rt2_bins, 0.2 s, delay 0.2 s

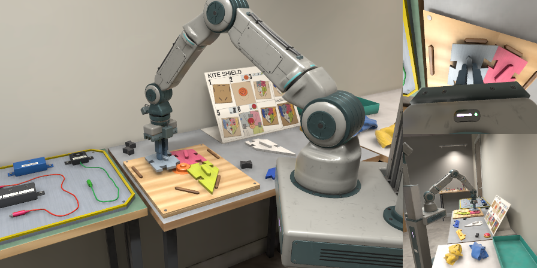R 547 -279 49, 1 0 -100, -56 -83 -1, 12. Base. Camera 238 807 569, 14 -92 -37, -99 -15 -1

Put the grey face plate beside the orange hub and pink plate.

0 128 128 126 128 128 128 255 128 128 128
